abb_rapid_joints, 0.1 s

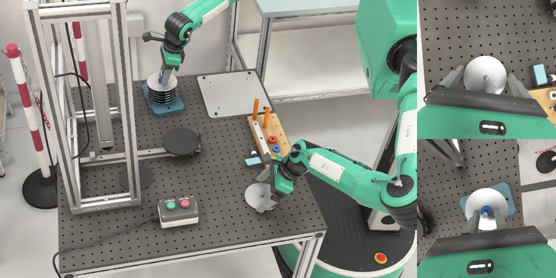R joints 80 19 -89 66 -107 72 37, 768 -94 98, 25 6 -97, 21 -98 0, 34. L joints 79 74 -120 131 25 -53 -99, 451 337 19, 50 -3 -86, -6 -100 0, 104. Torso joints 641. Base. Camera 651 1314 1231, -2 -70 -71, -100 -1 4
T_ROB_R: MoveAbsJ [79.9,19.3,-89.2,66.4,-106.8,71.6,37.2], vmax, fine, tool0;
T_ROB_R: g_MoveTo 33.8;
T_ROB_L: MoveAbsJ [79.5,74.1,-120.1,131.0,24.8,-52.8,-99.4], vmax, fine, tool0;
T_ROB_L: g_MoveTo 104.1;
Set_torso [641.4];
Set_base [0.0,0.0,0.0];

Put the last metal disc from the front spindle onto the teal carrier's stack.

T_ROB_R: MoveAbsJ [80.2,19.7,-89.1,67.2,-106.7,72.0,37.6], vmax, fine, tool0;
T_ROB_L: MoveAbsJ [80.2,74.6,-119.9,131.6,25.9,-53.2,-100.1], vmax, fine, tool0;
T_ROB_L: g_MoveTo 97.1;
